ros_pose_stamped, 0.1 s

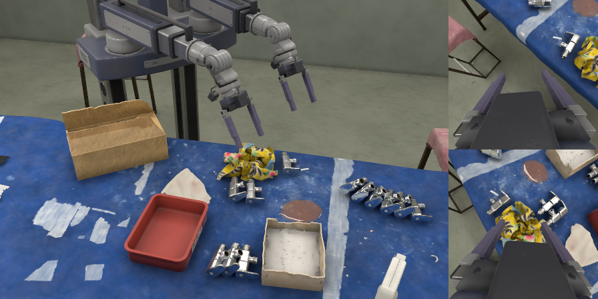R 667 -52 110, 54 10 -84, 19 -98 0, 80. L 605 209 114, 57 4 -82, 7 -100 0, 80. Camera 1550 -708 885, -68 43 -60, 54 84 -1
right_pose: {position: {x: 0.6675, y: -0.0518, z: 0.1098}, orientation: {x: -0.954, y: -0.091, z: -0.283, w: 0.025}}
right_gripper: {position: 0.0800}
left_pose: {position: {x: 0.6052, y: 0.2086, z: 0.1140}, orientation: {x: -0.953, y: -0.035, z: -0.299, w: 0.011}}
left_gripper: {position: 0.0800}

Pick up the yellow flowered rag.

right_pose: {position: {x: 0.6671, y: -0.0525, z: 0.1080}, orientation: {x: -0.954, y: -0.091, z: -0.284, w: 0.025}}
left_pose: {position: {x: 0.6054, y: 0.2088, z: 0.1122}, orientation: {x: -0.953, y: -0.035, z: -0.300, w: 0.011}}
